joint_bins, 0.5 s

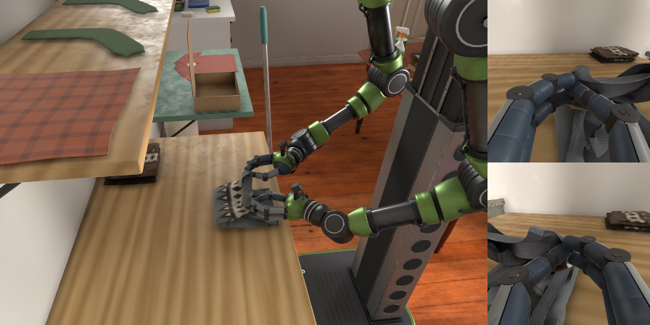R joints -13 -32 94 114 -44 -38, 400 -77 86, 98 22 -3, 22 -97 8, 0, tips 0 -8 145, 12 2 145, -12 5 147. L joints -15 -31 93 117 -44 -39, 402 68 87, 97 -23 -3, -23 -97 -6, 0, tips 0 8 145, 12 -2 145, -12 -3 146. Torso joints 709. Base. Camera 503 767 784, -8 -78 -61, -99 11 -1

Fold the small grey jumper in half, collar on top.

124 128 119 137 128 120 0 128 128 128 128 128 128 128 128 128 123 128 121 136 130 121 0 128 128 128 128 128 128 128 128 128 128 128 128 128
